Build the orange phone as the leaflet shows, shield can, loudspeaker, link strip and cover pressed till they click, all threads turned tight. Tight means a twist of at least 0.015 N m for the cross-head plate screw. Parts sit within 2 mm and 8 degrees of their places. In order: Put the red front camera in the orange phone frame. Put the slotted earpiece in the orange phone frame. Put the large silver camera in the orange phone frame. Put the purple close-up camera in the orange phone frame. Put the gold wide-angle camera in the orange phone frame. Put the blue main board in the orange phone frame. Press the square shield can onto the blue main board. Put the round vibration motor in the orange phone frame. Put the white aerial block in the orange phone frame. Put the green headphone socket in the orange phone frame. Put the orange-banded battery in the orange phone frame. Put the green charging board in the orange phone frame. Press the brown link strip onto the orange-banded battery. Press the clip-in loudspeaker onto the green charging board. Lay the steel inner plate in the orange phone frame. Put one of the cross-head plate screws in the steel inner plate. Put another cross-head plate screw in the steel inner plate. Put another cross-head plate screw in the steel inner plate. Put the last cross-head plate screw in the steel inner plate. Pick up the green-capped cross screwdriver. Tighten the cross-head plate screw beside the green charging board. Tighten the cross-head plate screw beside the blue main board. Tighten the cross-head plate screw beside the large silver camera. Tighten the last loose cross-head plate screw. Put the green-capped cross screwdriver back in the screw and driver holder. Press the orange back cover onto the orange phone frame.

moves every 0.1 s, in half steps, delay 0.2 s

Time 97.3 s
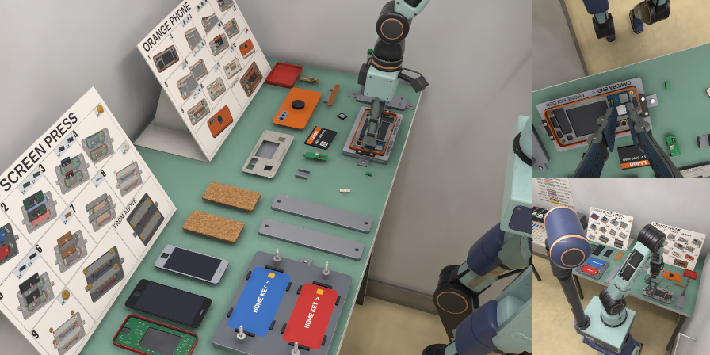C539 R564718554498600500466500406014e609573537

R500510500
R498510500
R498512500
R500516500
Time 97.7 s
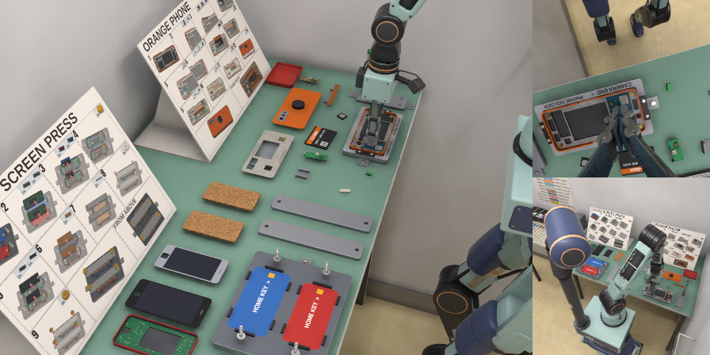C539 R564720554499600500466500406000e607574538

R500520500
hold
hold
R500500500500500500524
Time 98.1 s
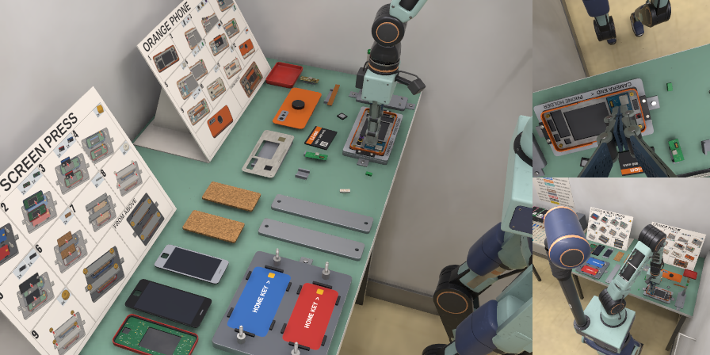C539 R564720554499600500466500406000e607574538

R498476496
R492440477
R484414452
R475418423
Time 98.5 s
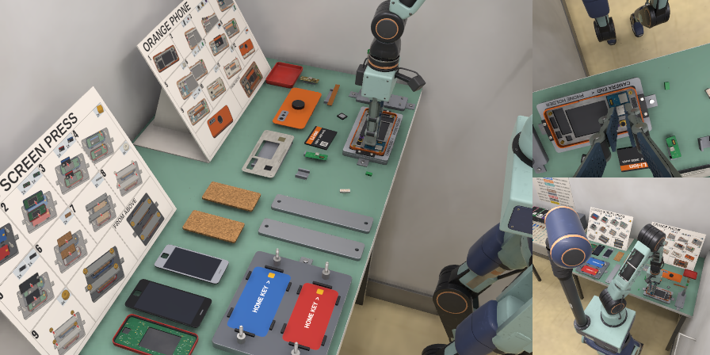C539 R564716553499600500466500406021e608573537

R465432398498500500500
R460446384
R460458382
R461466378
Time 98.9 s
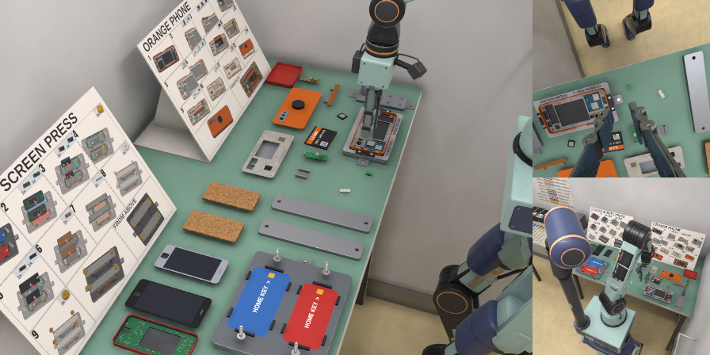C539 R558699535499600501466500406030e615564522

R459470376e489496471
R457474378e480502480
R457478376
R457482374
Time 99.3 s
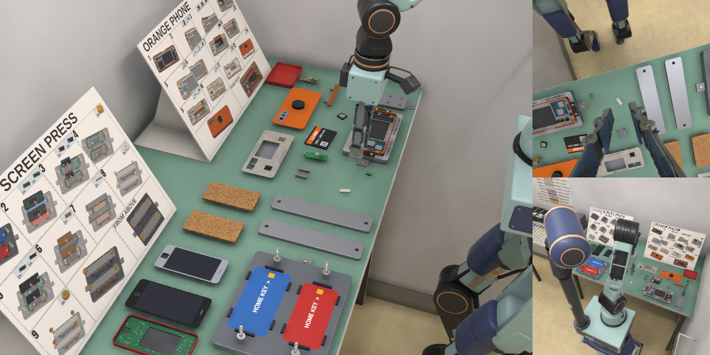C539 R550693512499600501466500406030e615562511

R457484374
R457486376498498500500
R457488376
R457490374
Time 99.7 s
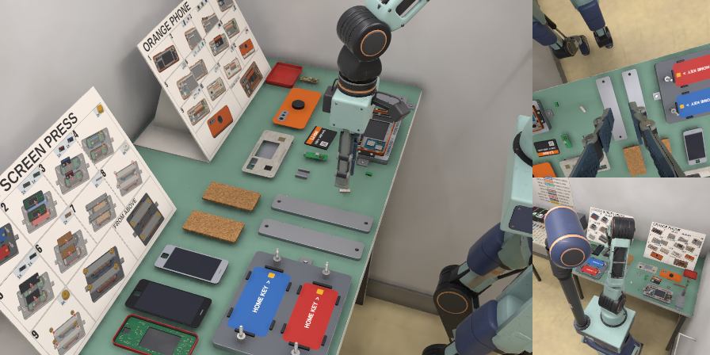C539 R539688481500600500466500406030e607564506

R457490372
R457490372
R457492374e440542450
R459496378e443546447
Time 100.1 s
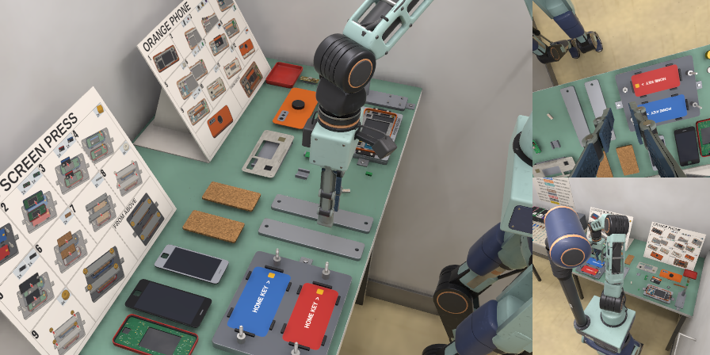C539 R530685453500600500467500406030e593570499

R457496374e444552435
R457496374e450558425
R461498376e457564420
R467498395500498504500e468560429
